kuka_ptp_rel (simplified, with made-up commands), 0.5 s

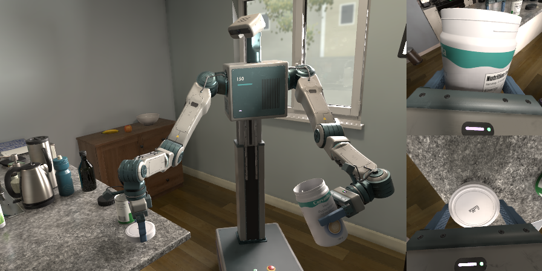R joints 44 29 58 21 -103 -122, 681 -539 53, 2 0 -100, -96 -29 -2, 95. L joints 59 -4 28 -114 82 -105, 807 -2 124, 7 -92 -37, -97 2 -24, 93. Torso joints 791. Camera 1565 -358 617, -96 5 -28, 7 100 -6

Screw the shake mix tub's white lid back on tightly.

R: PTP_REL {A1 -2.23, A2 -7.47, A3 15.53, A4 0.47, A5 -2.41, A6 -7.72}
R: GRIP(84.9)
L: PTP_REL {A1 0.05, A2 -0.05, A3 -0.09, A4 -0.05, A5 -0.06, A6 -0.02}
L: GRIP(83.6)
